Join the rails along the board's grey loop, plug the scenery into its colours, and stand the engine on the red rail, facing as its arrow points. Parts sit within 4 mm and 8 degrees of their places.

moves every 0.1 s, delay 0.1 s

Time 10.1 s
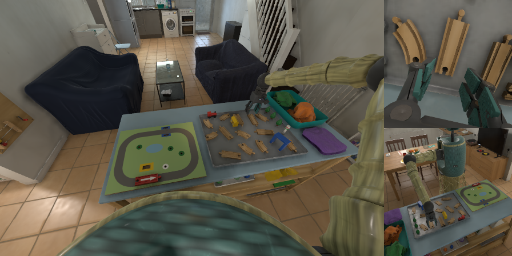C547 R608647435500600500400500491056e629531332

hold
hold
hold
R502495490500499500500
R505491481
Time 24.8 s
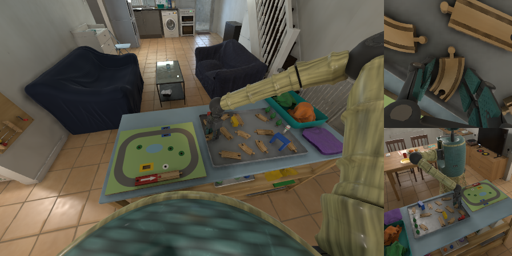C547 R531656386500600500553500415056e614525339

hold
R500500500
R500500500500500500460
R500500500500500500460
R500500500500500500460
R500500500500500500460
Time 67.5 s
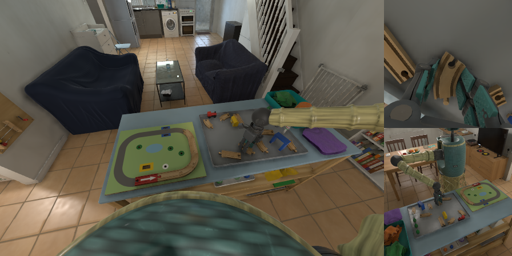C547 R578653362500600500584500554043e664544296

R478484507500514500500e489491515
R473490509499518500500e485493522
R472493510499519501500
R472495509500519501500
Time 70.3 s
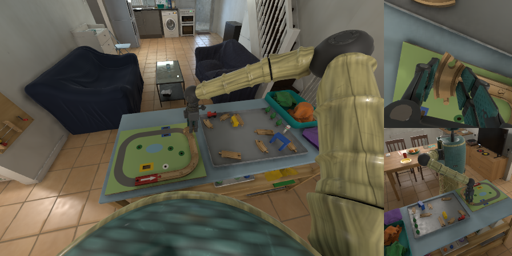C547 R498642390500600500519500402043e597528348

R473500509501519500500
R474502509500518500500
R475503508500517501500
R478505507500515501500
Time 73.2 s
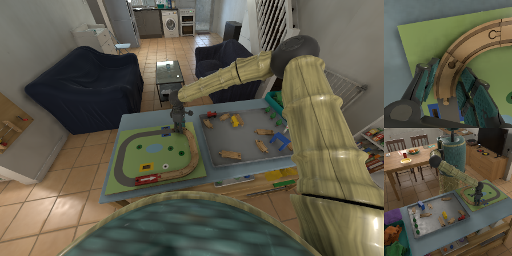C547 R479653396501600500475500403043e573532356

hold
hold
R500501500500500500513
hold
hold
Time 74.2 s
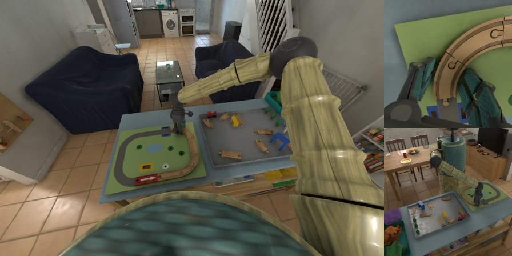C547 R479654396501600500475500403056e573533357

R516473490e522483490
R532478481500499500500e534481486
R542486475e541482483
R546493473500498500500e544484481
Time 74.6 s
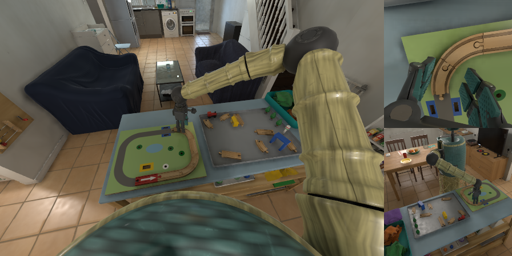C547 R486644392501600500476500403056e581526352

R547499471e544488480
R548499471499499500500e544491479
R549500471499499500500e545492477
R548500471499498500500e544493475
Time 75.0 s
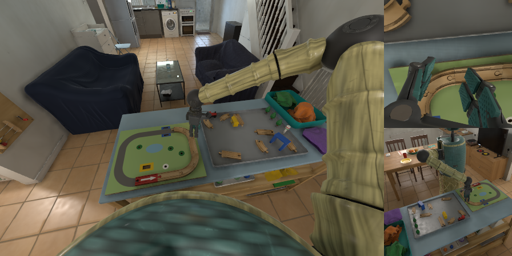C547 R503642381501600501477501403056e601520344

R548501471e544495473
R548500471500498500500e543497471
R548500471e544497468
R548500471e543498466
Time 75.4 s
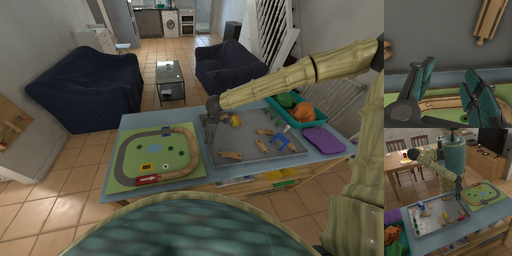C547 R524642369500600500480500402056e620517332

R547502472499499499500e543501465
R543504474499498499500e539505467
R537508478e532507472
R528511483e524508480
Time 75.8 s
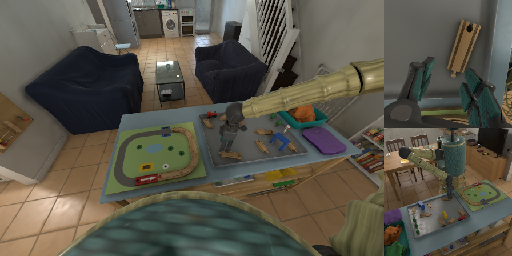C547 R546643355499600500482500402056e638518317

R518512490500499499500e513507490
R509512495
R503507498
R501502499
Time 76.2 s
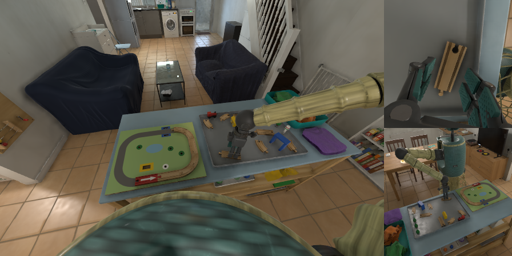C547 R555648350500600500483500401056e645522311

R499500500
R499500500
hold
hold
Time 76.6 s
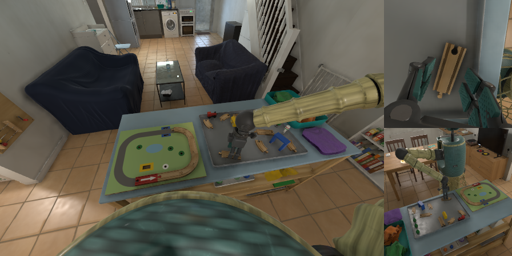C547 R555649350500600500483500401056e645522312

R500505500
R500512500499501500500
R499515500
R499513500
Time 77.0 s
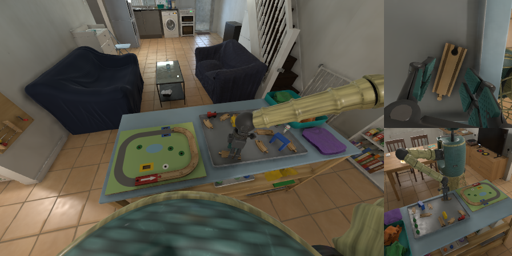C547 R555651350500600500483500401056e645523313

R500510499e500508504
R500507499
hold
hold
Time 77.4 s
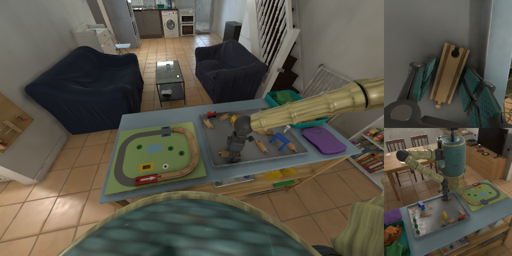C547 R555656350500600499483499402056e644525315

hold
hold
hold
R500500500500500500460
R500500500500500500460
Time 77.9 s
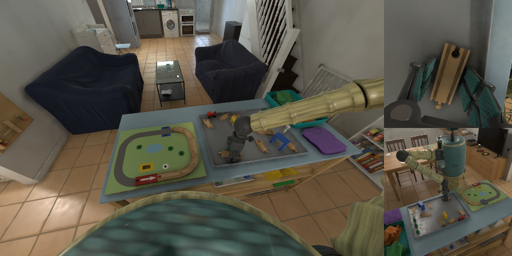C547 R555656350500600499483499402056e644525315

R500500500500500500460
R500500500500500500460
R499500500500500500490
R499500500500500500490
R500500500500500500490
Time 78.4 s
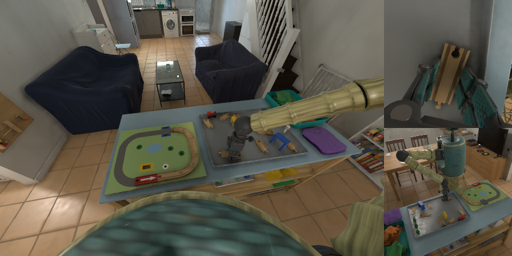C547 R555656350500600499483499402039e644525315

R500500500
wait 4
R498489501
R493479502500499500500
R479477508500498500500e487487507
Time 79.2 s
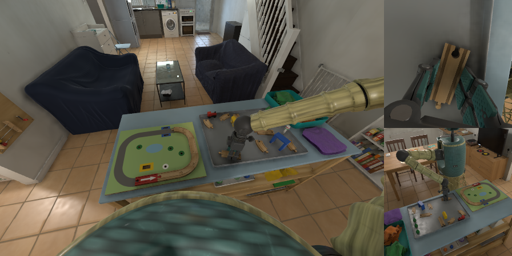C547 R555655350500600499482499402039e644524315

R465482515500496500500e474490521
R456488520500495500500e464492530
R453492521500495500500e460495533
R452495521500495501500e460498532
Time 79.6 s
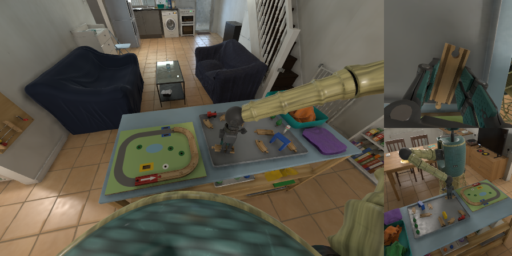C547 R542647356501600499488499401039e634519322

R451497521501495501500e460501530
R450498522501495501500e458503529
R450497522500495501500e458504527
R451497522500495501500e459505525
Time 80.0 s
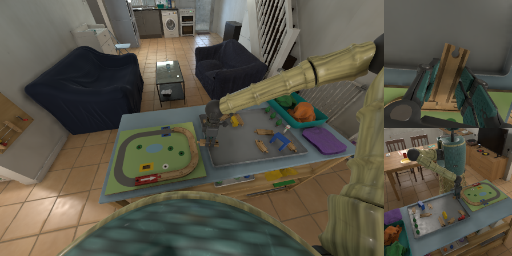C547 R521645365500600500495500400039e615519336

R451497522501495500500e459506523
R451497522501495500500e459507521
R451497521501495501500e460508519
R452497522501495501500e460509517
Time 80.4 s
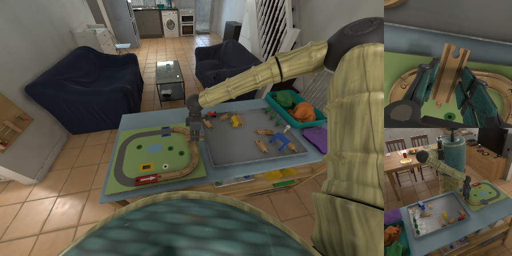C547 R500644375501600499503499400039e597522346

R452498522501495501500e460510516
R451497522500495501500e459511515
R451497522501495501500e459512513
R453500520501496500500e460515512
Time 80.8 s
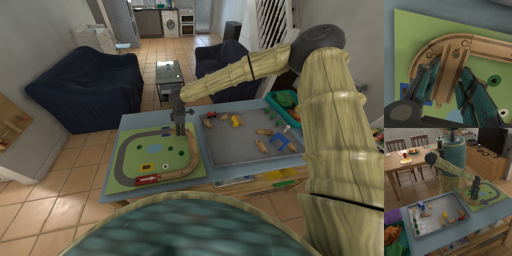C547 R479643384500600499510499401039e579526353

R457502519501496500500
R464505517501496501500
R472509513501497501500
R483511508
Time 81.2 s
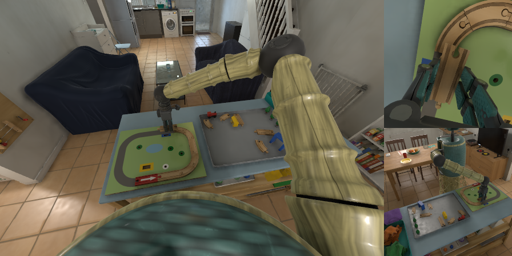C547 R460644392500600500517500401039e562532358

R492511504
R498507502
R500502500500499500500e501504501
Re502504501
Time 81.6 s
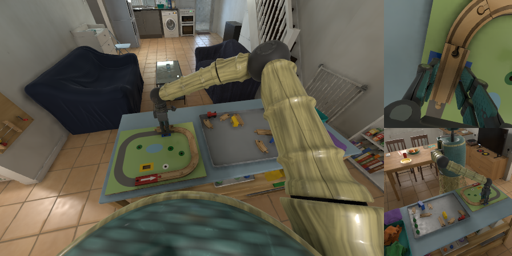C547 R455648395499600500518500402039e557535359

hold
R500501500
R499504499
R499508499499501499500
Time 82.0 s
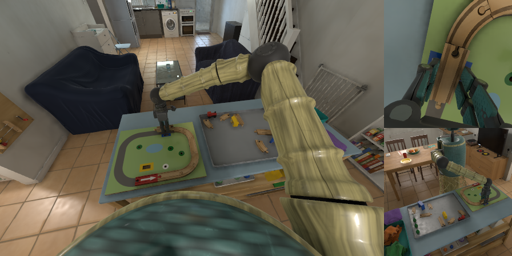C547 R455648395499600500519500402039e557536359

R499508500
R500506500
R500503500
R500503500
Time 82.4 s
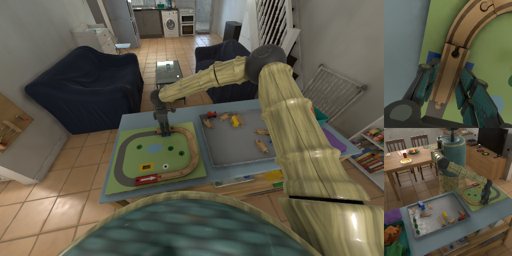C547 R455651395500600499518499402039e556538360

R500506501
R500508500
R500506499
hold
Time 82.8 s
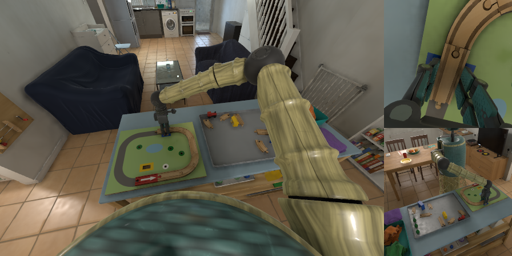C547 R455653395500600499518499402039e555539360

R501501500
hold
R501501500500500500517
hold
hold
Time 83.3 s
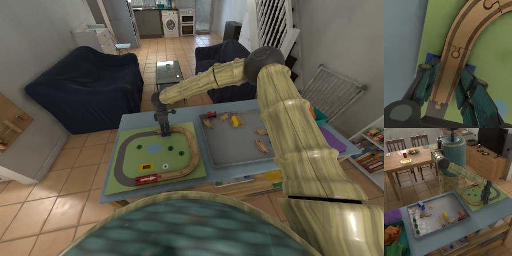C547 R455654395500600499518499402040e555539360

hold
hold
hold
R500488500e503496499
R502476500e508489497
